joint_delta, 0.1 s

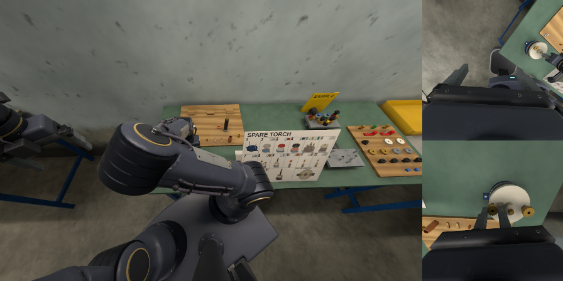R joints -69 63 -69 123 58 46 167, 357 -110 117, 0 0 -100, 36 93 0, 24. L joints -14 4 1 92 -19 89 16, 385 226 409, 0 0 -100, 0 -100 0, 110. Torso joints 587. Base. Head -32 59. Camera 30 -35 765, 44 -27 -86, -52 -85 0

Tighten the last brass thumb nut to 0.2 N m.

R493523487497516519537489 B500500500 E500500
